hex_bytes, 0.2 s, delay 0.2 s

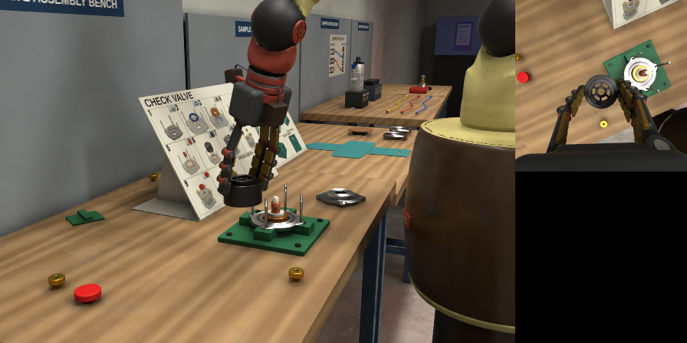R -28 243 846, -22 95 22, 73 1 68, 67. Base. Camera 390, 0 26 97, 100 0 0

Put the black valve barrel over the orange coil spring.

8EDA2986B780828940906800800800
